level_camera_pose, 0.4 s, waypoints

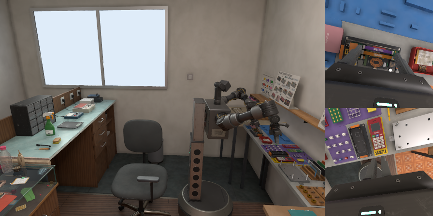R 899 740 1520, 25 97 -1, -7 1 -100, 13. L 1005 855 2049, 50 87 -4, -8 0 -100, 90. Base. Camera 1754, 0 29 96, 100 0 0
R725685630525597499493501400013 L751714762550587496492500400090 B500500500

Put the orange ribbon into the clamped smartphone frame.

L751715762550587496492500400100
